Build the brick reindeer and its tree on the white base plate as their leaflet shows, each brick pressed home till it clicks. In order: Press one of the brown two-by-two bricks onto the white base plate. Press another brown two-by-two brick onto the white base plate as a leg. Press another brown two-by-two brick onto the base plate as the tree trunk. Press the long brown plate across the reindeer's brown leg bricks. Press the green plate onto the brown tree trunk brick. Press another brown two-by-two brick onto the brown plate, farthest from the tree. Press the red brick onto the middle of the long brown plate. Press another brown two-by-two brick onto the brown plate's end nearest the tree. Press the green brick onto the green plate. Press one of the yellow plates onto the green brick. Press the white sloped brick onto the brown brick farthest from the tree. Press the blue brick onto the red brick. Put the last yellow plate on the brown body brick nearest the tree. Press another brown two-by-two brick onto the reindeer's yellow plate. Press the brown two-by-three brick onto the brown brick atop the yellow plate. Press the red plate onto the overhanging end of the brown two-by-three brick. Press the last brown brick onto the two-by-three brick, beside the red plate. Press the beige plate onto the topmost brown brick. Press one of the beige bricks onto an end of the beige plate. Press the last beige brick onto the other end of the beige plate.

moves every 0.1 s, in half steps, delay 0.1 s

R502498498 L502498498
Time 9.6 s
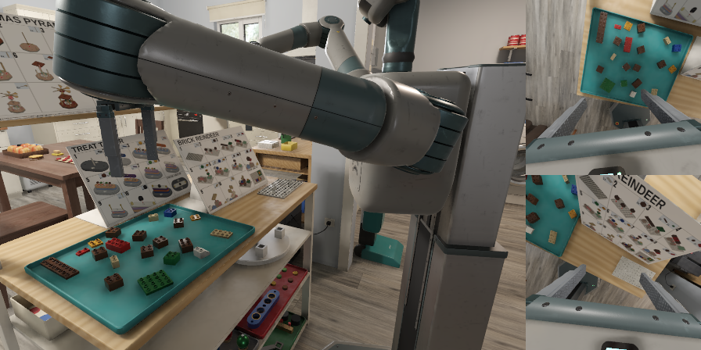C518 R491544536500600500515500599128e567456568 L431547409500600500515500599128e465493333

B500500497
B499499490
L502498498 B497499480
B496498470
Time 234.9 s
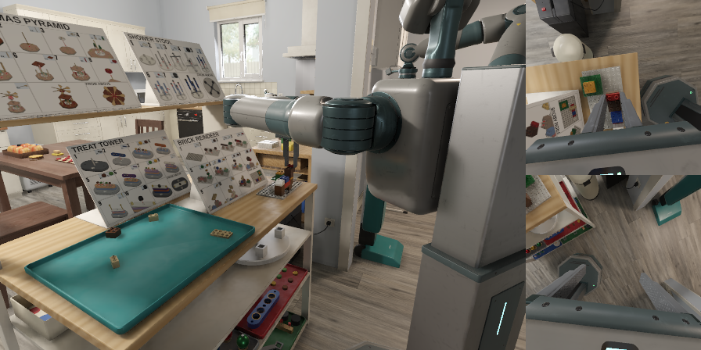C518 R646545566500600500590500543128e715458519 L531592569502600504589500454031e481524496

L499498496
L499492496
L497490495
hold
L499496496
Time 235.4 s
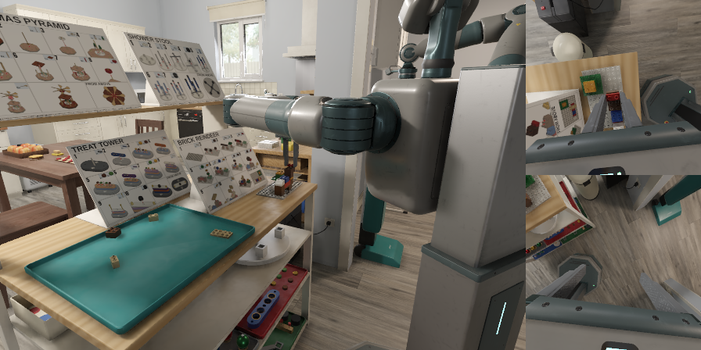C518 R646544566500600500590500543128e715458519 L531592568501600503589500454031e481524496

L499502496
L499506496
L498506498
L498504498
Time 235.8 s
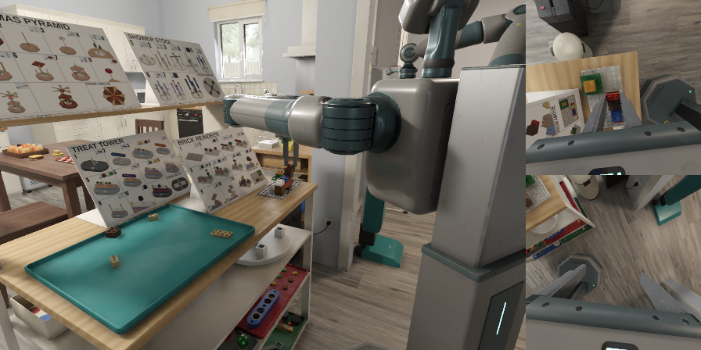C518 R646544566500600500590500543128e716458519 L531592568501600503589500454031e481524496

hold
L497500495
L499500496
hold
L503500497
hold
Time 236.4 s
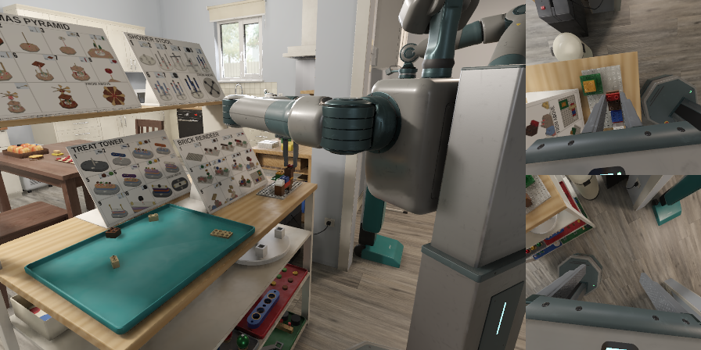C518 R646544566500600500590500543128e716458519 L531592568502600503589500454031e481524496

L502500498
L500500500
L498500502
L496500499
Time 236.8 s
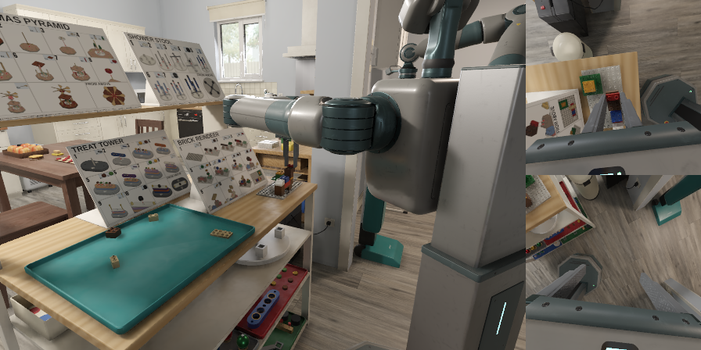C518 R646544566500600500590500543128e716458519 L531592568501600503589500454031e482524496

hold
L497500495
L499502496
L501506496
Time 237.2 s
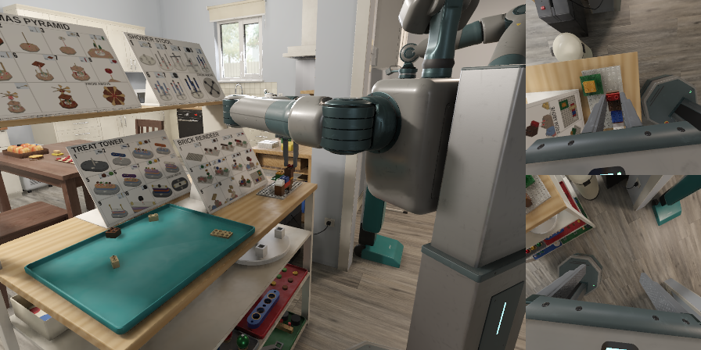C518 R646544566500600500590500543128e716458519 L531592568502600504589500454031e481524496

L501510496
L501514496
L499516496
L499516496
hold
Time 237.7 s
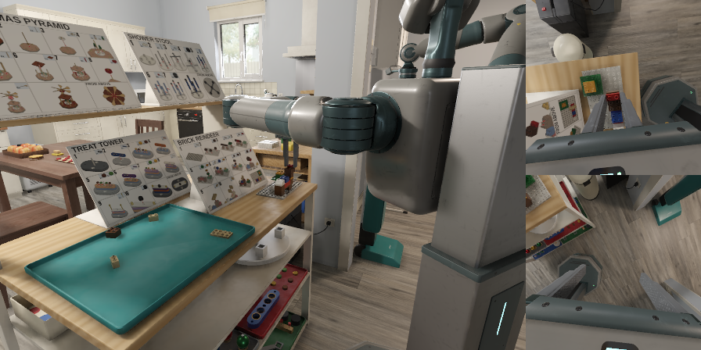C518 R647544565500600500590500543128e715458519 L531593569502600504589500454031e481525496

L499510494
L499506494
L499504494
L499502494
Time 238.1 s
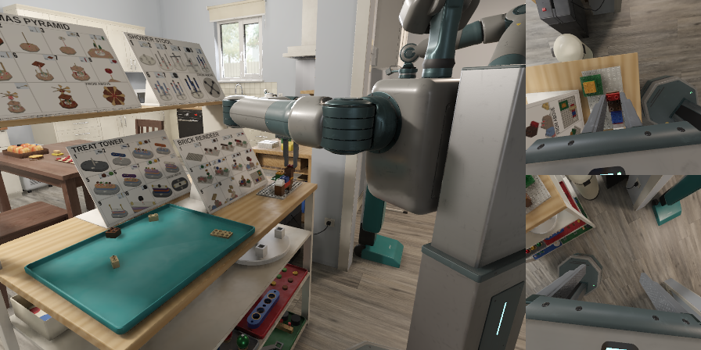C518 R646545566500600500590500543128e715458519 L531593569502600504589500454031e481525496

hold
hold
L499494496
L497488493
L496486489
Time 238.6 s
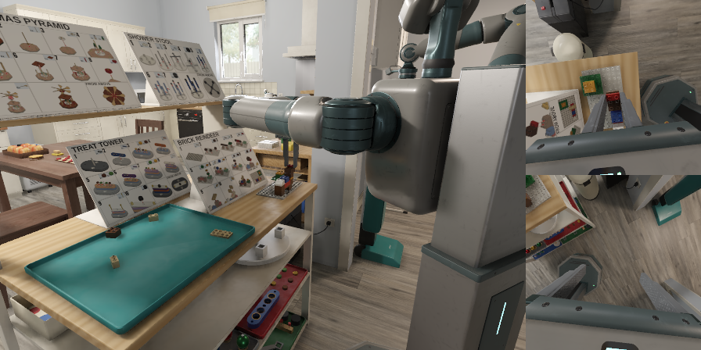C518 R646544566500600500590500543128e716458519 L531593568501600503589500454031e481524496

L492486482
L488490473
L483494466498500500500
L486496472
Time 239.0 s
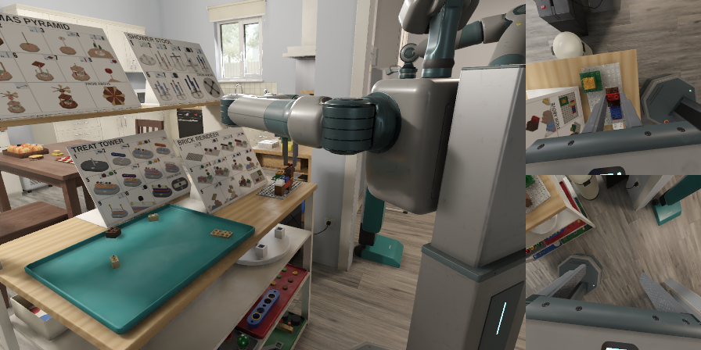C518 R646544566500600500590500543128e716458519 L530591566501600503589500454031e480524494

L492498482
hold
hold
hold
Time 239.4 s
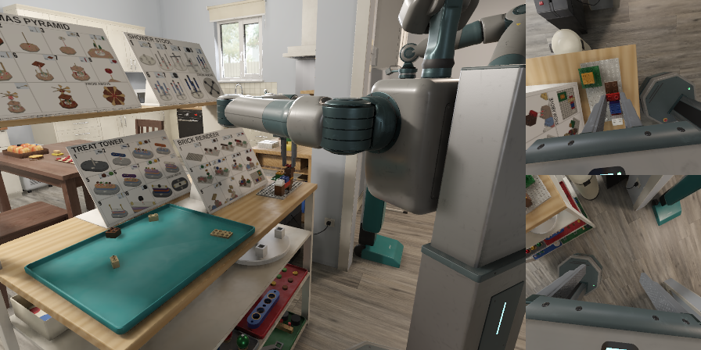C518 R646544566500600500590500543128e716458519 L528591563502600502589500454031e477524492

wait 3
L497498495
L495500495
hold
hold
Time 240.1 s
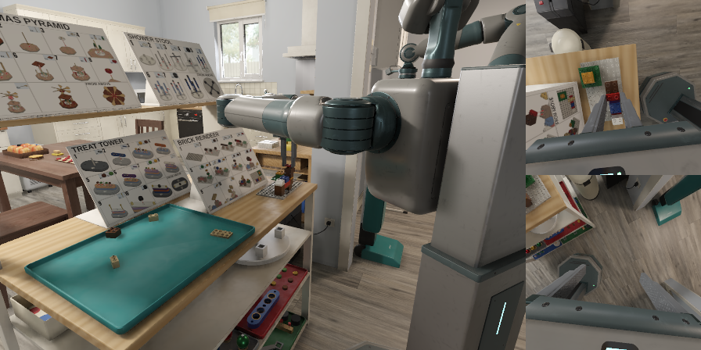C518 R646544566500600500590500543128e716458519 L528591563501600502589500454031e477524492

hold
L500502498
L500506498
L500512498
L500516498
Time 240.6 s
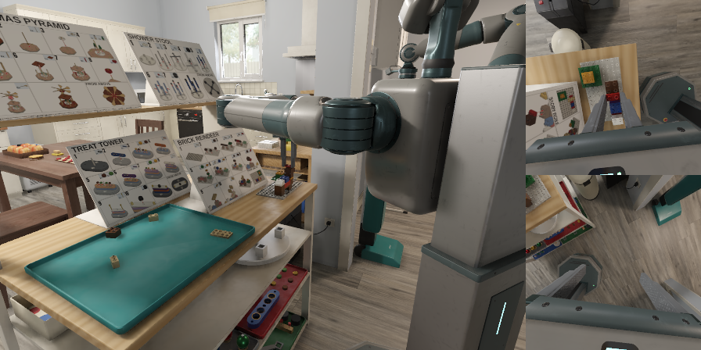C518 R646544566500600500590500543128e716458519 L528591563501600502589500454031e477524492

L500520498e502508502
L500524498
L500524498
L500522500
